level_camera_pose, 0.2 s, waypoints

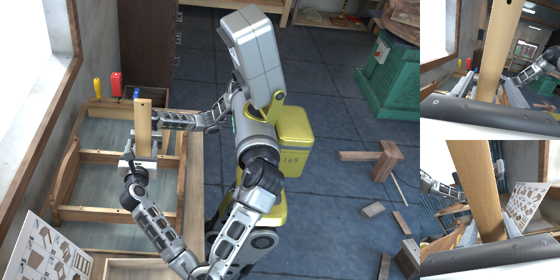R -124 902 881, 2 1 -100, -100 0 -2, 50. L -123 811 855, -2 -1 100, 100 0 2, 68. Base. Camera 1166, 7 67 74, 99 -11 0
R469725470502501400400500498050 L469703464498499600600500502068 B500500500

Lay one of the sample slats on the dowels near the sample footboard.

R469725470502501400400500498039 L469703457498499600600500502068
